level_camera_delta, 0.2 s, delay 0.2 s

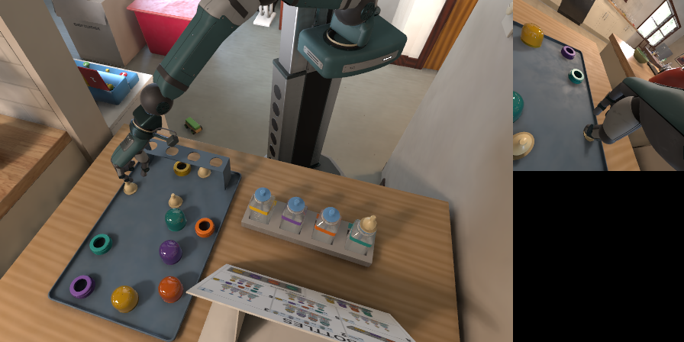R -319 699 503, -2 100 -2, -84 -2 -54, 12, tips 15 28 124, 15 66 126, 6 44 74. Base. Camera 812, 1 80 60, 100 -2 0

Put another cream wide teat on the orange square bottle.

R447526527500507502501t500500500i500500500m500500500 B500500500
